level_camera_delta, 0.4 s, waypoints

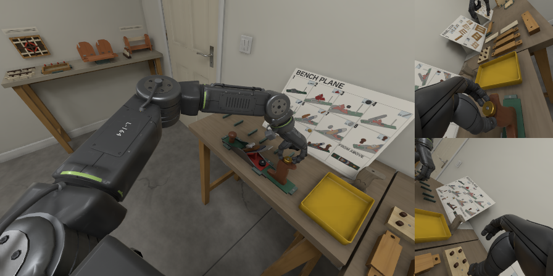R 528 331 65, 11 91 40, 25 -42 87, 52, tips 11 7 104, 18 72 105, 3 72 105, -8 31 50, -17 32 45. L 263 404 348, -1 100 0, -96 -1 29, 28, tips 13 -19 105, 20 -60 106, 5 -60 105, -8 -34 55, -18 -33 50. Base. Camera 1373, 0 67 74, 100 0 0

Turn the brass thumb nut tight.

R500500500499501500499t500500500r500500500l501500500 L500498498499470498501t500501500i500500500m500500501r500500500l500500500 B500500500
